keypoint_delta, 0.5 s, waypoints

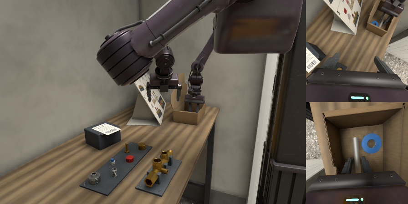R 233 415 1143, -8 98 -17, -90 0 43, 28. L 42 228 847, 1 86 51, 100 0 -3, 110. Base. Camera 1276, -1 28 96, 100 2 0

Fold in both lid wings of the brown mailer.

R484471471528500488472500514 L500500500 B500500500
